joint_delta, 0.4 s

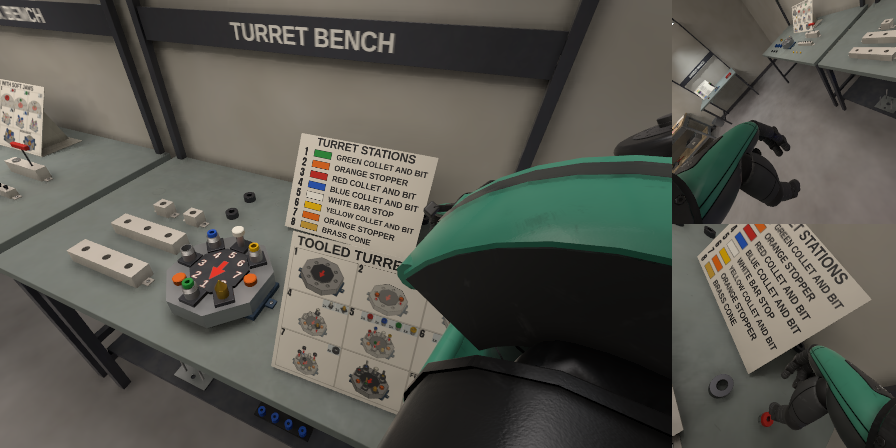R joints 80 103 -123 77 83 -14 28, 250 -733 123, -1 -1 -100, 75 -66 0, 25, tips 15 19 124, 15 74 125, 7 44 74, -10 40 66, -22 39 60. L joints 85 87 -66 109 82 -74 23, 454 406 448, -1 0 -100, -100 -1 1, 43, tips 15 -17 125, 24 -76 125, 6 -76 125, -10 -41 66, -22 -39 59. Torso joints 427. Base. Head -51 38. Camera 55 -67 679, 49 -61 -62, -78 -63 0

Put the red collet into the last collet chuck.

R463466403453540613545501t500500500i500500500m500500500r500500500l500500500 L500499500499500500500500t500500500m500500500r500500500l501500500 B500500500
